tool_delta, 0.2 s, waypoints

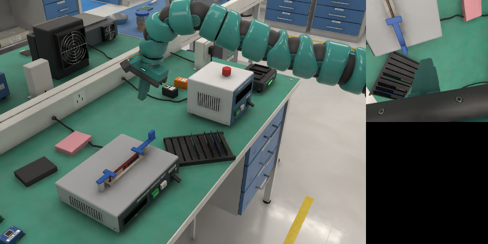R -119 530 957, -23 96 15, -81 -28 51, 0. Camera 797, 0 55 84, 100 -1 0

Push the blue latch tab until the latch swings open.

R499493526500500500500
